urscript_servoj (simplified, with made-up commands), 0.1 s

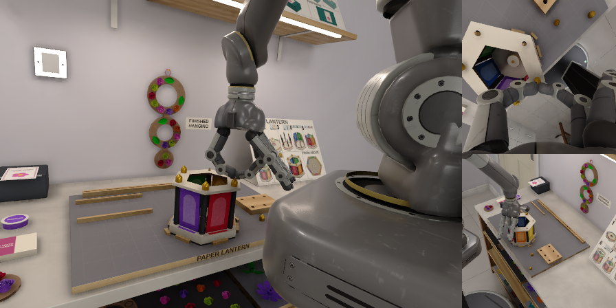R joints -23 7 -40 138 -7 45 128, 380 -101 167, -4 -2 -100, -95 -32 4, 0, tips 0 -12 158, 30 120 162, 0 8 160, -30 121 160. Torso joints 768. Base. Camera 38 386 351, 58 -78 -21, -78 -61 10
servoj([-0.3959, 0.1271, -0.7048, 2.4021, -0.1153, 0.7861, 2.2327])
rq_move(255)
set_thumb([0.000, -0.012, 0.158])
set_index([0.030, 0.120, 0.162])
set_middle([0.000, 0.008, 0.160])
set_ring([-0.030, 0.121, 0.160])
set_torso([0.768])
set_base([0.000, 0.000, 0.0000])

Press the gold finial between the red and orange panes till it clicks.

servoj([-0.3892, 0.1422, -0.7005, 2.4053, -0.0943, 0.7695, 2.2220])
set_thumb([0.000, -0.011, 0.157])
set_index([0.030, 0.118, 0.163])
set_middle([0.000, 0.005, 0.158])
set_ring([-0.030, 0.114, 0.166])
set_base([0.000, 0.000, 0.0001])
